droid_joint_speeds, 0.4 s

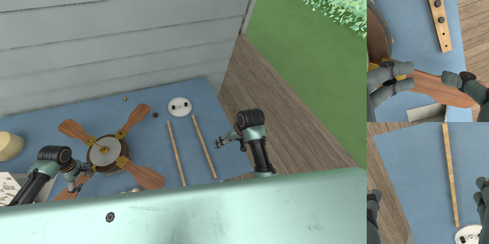R joints -9 10 119 10 -109 -85, 358 -270 247, 0 0 -100, 0 100 0, 126, tips 0 -75 146, 12 74 147, -12 74 147. L joints -21 44 102 40 -92 -3, 268 451 181, -23 6 -97, -95 19 24, 32, tips 0 25 129, 12 -24 130, -12 -24 130. Torso joints 932. Base. Camera 119 -6 917, 50 -5 -87, -10 -99 0

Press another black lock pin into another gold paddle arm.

[0.00, 0.00, 0.00, 0.00, 0.00, 0.00, 0.00, 0.000, 0.000, 0.000, 0.000, 0.000, 0.000, 0.000, 0.000, 0.000, -0.57, -0.29, 0.05, -0.28, 0.80, 0.43, 0.74, 0.000, 0.000, 0.000, 0.000, 0.000, 0.000, 0.000, 0.000, 0.000, 0.000, 0.000, 0.000, 0.000]
